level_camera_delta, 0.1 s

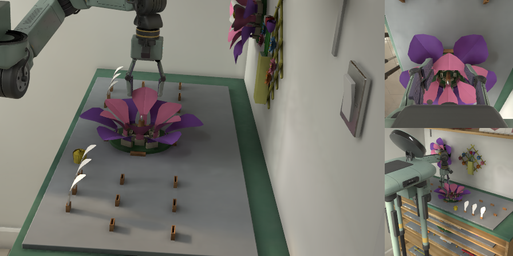R -87 562 1594, 0 100 -1, 100 0 1, 69. Base. Camera 695, 3 39 92, 100 -8 0

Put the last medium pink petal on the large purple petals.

R499505501499501500499 B500500500
